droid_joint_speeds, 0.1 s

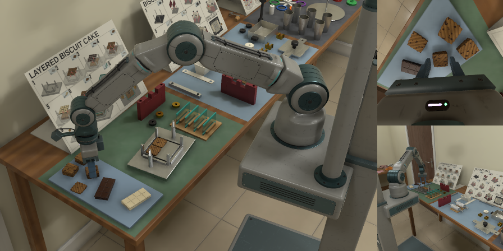R joints -27 60 5 71 -6 49 -6, 609 321 839, 0 0 -100, 64 -77 0, 48. Torso joints 555. Base. Camera -145 1244 1982, 32 -70 -64, -91 -42 1

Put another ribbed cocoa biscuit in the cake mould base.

[0.00, 0.00, 0.00, 0.00, 0.00, 0.00, 0.00, 0.69, 0.000, 0.000, 0.000, 0.00]
